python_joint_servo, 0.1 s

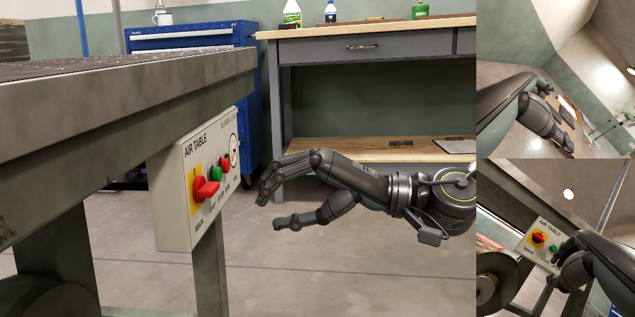R joints -13 45 83 -75 -43 126, 494 -798 620, 62 -61 -50, 35 -36 87, 26, tips 18 34 148, 25 77 149, 4 78 149, -15 78 145, -33 80 130. L joints -13 17 128 -45 -46 138, 538 452 759, 99 -8 -8, -9 -99 -8, 114, tips 18 13 147, 25 -124 148, 5 -124 149, -15 -125 145, -33 -123 122. Torso joints 531. Camera 855 -293 864, -50 -83 -25, -85 53 -6
right.servo_j([-0.231, 0.781, 1.453, -1.314, -0.755, 2.193])
right.gripper.move(0.026)
right.move_thumb(0.018, 0.034, 0.148)
right.move_index(0.025, 0.077, 0.149)
right.move_middle(0.004, 0.078, 0.149)
right.move_ring(-0.015, 0.078, 0.145)
right.move_little(-0.033, 0.080, 0.130)
left.servo_j([-0.225, 0.298, 2.235, -0.778, -0.805, 2.413])
left.gripper.move(0.114)
left.move_thumb(0.018, 0.013, 0.147)
left.move_index(0.025, -0.124, 0.148)
left.move_middle(0.005, -0.124, 0.149)
left.move_ring(-0.015, -0.125, 0.145)
left.move_little(-0.033, -0.123, 0.122)
torso.move(0.531)

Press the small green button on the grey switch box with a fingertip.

right.servo_j([-0.241, 0.801, 1.453, -1.257, -0.730, 2.165])
right.move_thumb(0.018, 0.035, 0.148)
right.move_little(-0.033, 0.081, 0.130)
